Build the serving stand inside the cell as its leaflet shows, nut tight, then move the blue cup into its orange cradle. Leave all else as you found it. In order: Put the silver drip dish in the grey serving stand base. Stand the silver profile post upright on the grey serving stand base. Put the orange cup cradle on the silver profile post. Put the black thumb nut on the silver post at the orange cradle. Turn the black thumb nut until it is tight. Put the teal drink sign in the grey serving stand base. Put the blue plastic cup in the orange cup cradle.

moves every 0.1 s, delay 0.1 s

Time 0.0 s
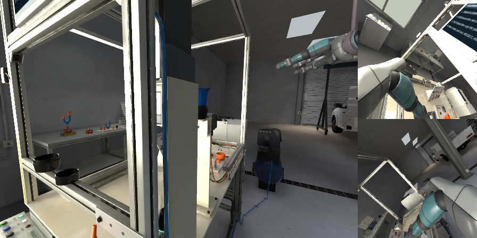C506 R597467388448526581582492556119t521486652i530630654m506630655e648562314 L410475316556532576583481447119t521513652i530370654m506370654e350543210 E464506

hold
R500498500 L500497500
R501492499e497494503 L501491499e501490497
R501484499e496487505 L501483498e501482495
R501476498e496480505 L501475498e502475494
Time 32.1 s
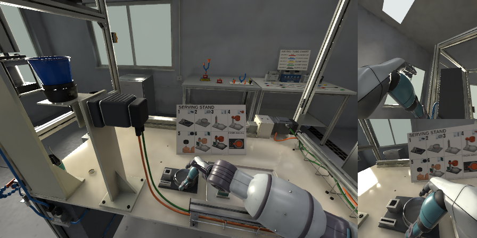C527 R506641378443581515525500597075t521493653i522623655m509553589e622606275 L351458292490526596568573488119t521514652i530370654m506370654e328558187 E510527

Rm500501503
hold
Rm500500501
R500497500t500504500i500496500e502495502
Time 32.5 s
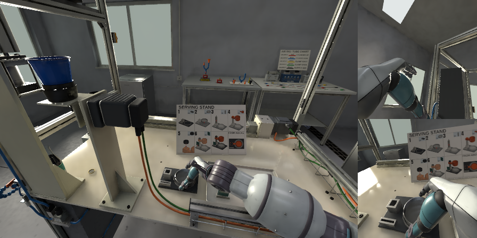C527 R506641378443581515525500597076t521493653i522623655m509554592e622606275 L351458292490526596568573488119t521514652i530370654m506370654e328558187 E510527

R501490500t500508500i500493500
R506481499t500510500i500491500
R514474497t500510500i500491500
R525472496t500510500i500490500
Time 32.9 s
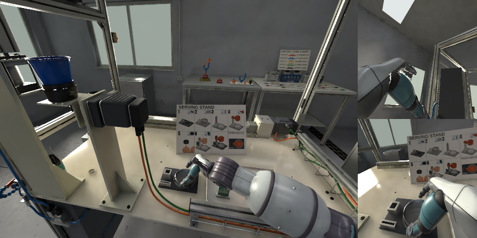C527 R509634377443581515526500597059t521503653i522612655m509554593e625602275 L351458292490526596568573488119t521514652i530370654m506370654e328558187 E510527

R538477496t500511500i500490500e528478483
R546484498500500502500t500511500i500489500e532478477
R551491503501499503500t500510500i500489500e530480474
R552498507501499503500t500510500i500489500e527483473
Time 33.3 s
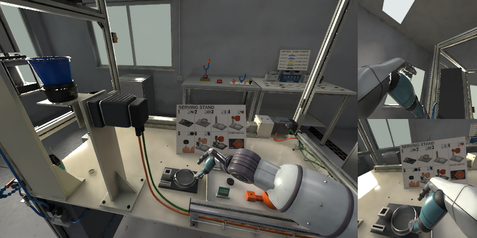C527 R526626377441579516525500597039t521517653i522598655m509554593e637593266 L351458292490526596568573488119t521514652i530370654m506370654e328558187 E510527

R553500511501499504500t500509500i501490500e523484475
R553503513500499504500t500509500i500494500e521485477
R554503513501500504500t500508500i500494500e518485479
R554503513501500504500t500500499i500496499
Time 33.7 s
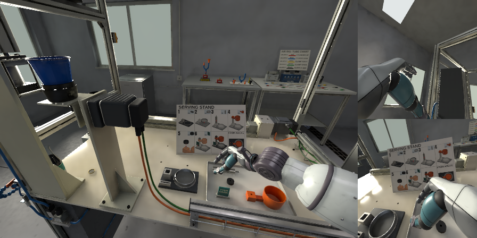C527 R548627382437576516524500597023t521528653i522589655m509554593e646587256 L351458292490526596568573488119t521514652i530370654m506370654e328558187 E510527

R554503513501499504500t500504499i501490499m500500497
R552503513501499504500t500501500i500499500m500500501
R549502512501500504500t500502500i500499500m500500501
R541502510501500503500t501508499i501495499m500500498e507492491
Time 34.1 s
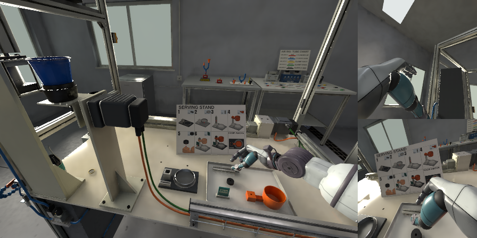C527 R569628387433572516523500597019t521530653i523584655m509554593e651582250 L351458292490526596568573488119t521514652i530370654m506370654e328558187 E510527

R529501507501500502500t500501500i500502500m500501500e504494495
R516501504m500500501
R506501501
hold
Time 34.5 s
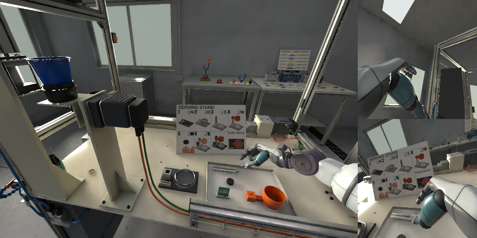C527 R577629389431571516523500597018t522531653i523585654m509554593e652581249 L351458292490526596568573488119t521514652i530370654m506370654e328559187 E510527

hold
hold
R497504501
R492508502
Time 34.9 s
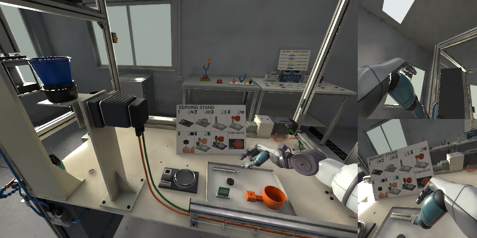C527 R577629389431571516523500597018t522531653i523586654m509554593e652581249 L351458292490526596568573488119t521514652i530370654m506370654e328559187 E510527

R485515503
R481520504500499501500
R479523504
R479523504
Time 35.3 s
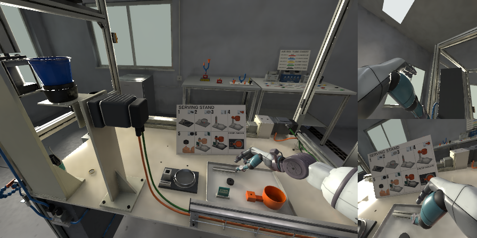C527 R570636390431570515522500598018t522531653i523586654m509554593e649586253 L351458292490526596568573488119t521514652i530370654m506370654e328559187 E510527

R480520503
R483517503e492508509
R489511503
R493507502
